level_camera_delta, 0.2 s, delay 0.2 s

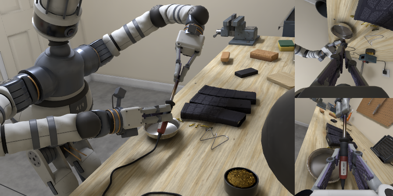R 7 420 766, 81 23 54, 58 -47 -67, 20. L 68 349 870, -36 61 -71, 93 26 -26, 4. Camera 499, -4 43 90, 100 9 0

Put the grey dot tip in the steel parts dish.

R500500500500500500480 L501498503500500500496
